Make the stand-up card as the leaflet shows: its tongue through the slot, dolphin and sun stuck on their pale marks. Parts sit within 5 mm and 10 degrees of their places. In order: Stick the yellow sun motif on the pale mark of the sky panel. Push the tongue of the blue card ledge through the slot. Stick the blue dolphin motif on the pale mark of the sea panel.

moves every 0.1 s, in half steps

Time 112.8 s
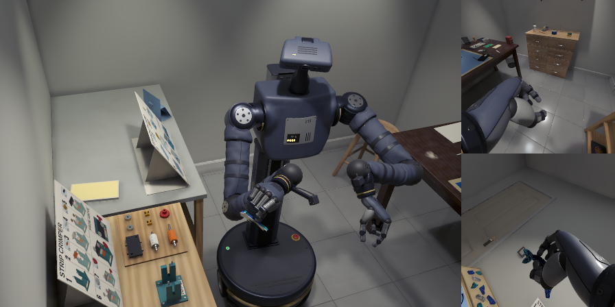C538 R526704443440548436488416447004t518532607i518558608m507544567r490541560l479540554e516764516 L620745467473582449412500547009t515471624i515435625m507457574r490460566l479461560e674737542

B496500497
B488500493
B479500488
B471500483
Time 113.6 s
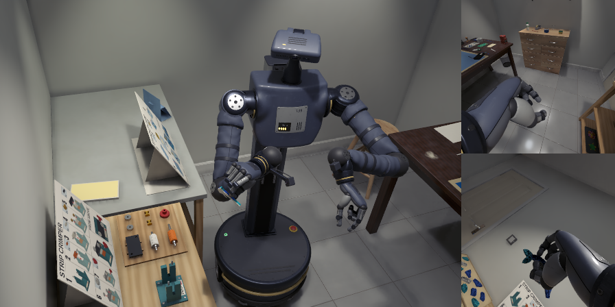C538 R506704470435549442484416448004t518532607i518558608m507544567r490541560l479540555e504764543 L602745485468582452417500555009t515471624i515435625m507457574r490460566l479461560e663737555

B438502463
R498498506 B434502462
L499498502 B431503460
B429503458
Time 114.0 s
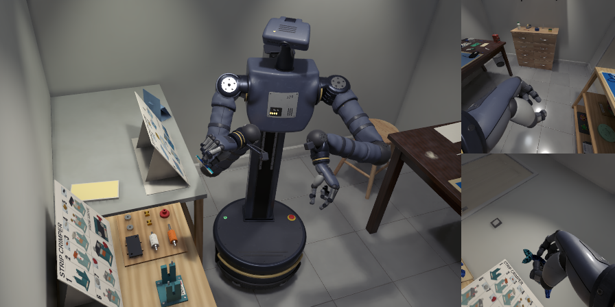C538 R485704506428548450478416451004t518532607i518558608m507544567r490541560l479540555e491764579 L582745509463582456424500564009t515471624i515435625m507457574r490460566l479461560e651737572

B428503458
B428503459
B429503459
B431503461
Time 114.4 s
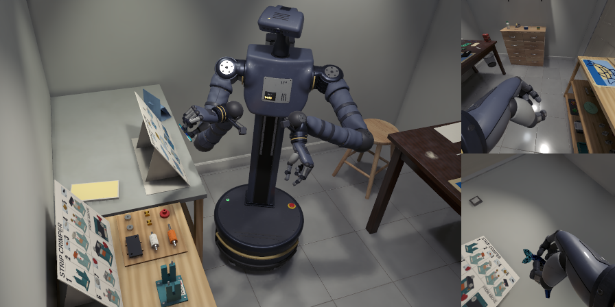C538 R467704548423548459472416454004t518532607i518558608m507544567r490541560l479540555e482764619 L564745538458582461432500574009t515471624i515435625m507457574r490460566l479461560e640737592

B434503462
B438502465
B444502469
B450502471
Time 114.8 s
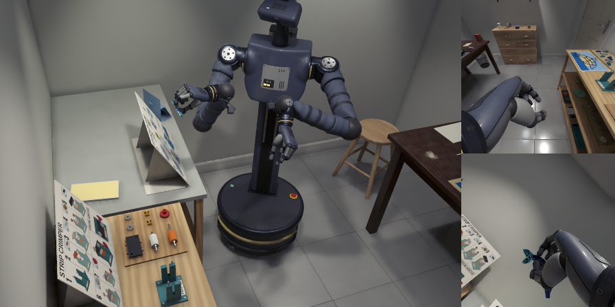C538 R457704585419548467467416457004t518532607i518558608m507544567r490541560l479540555e479764654 L552745566454581465440501580009t515471624i515435625m507457574r490460566l479461560e633737610

B456501474
L500502497 B463501480
R502500497 B471501484
R502500494 L502502497 B480501488
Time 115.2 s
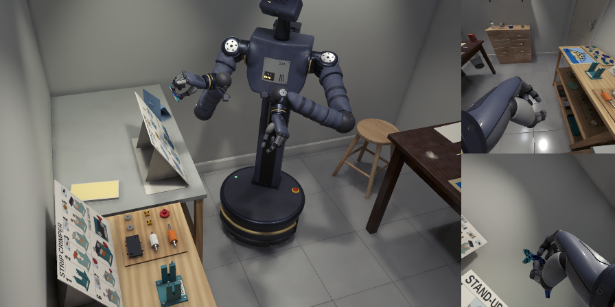C538 R452703609417548473464416460004t518532607i518558608m507544567r490541560l479540555e479764676 L546744583451581468446501584009t515471624i515435625m507457574r490460566l479461560e630737622

R500502493500500500500 B489501494
B496500497
B500500493
B501500483
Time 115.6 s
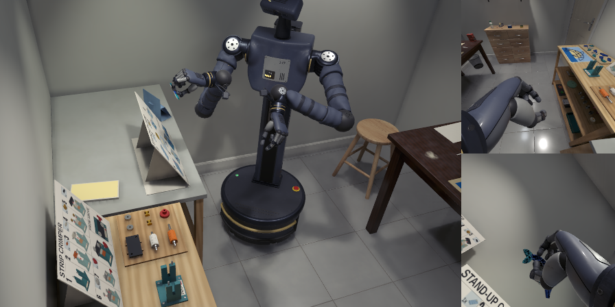C538 R452704612416548474464416460004t518532607i518558608m507544567r490541560l479540555e479764680 L545745585451581469447500585009t515471624i515435625m507457574r490460566l479461560e629737624

B500500472
R496500505 B500500463
B500500456
R498500503 L497500500 B500500449
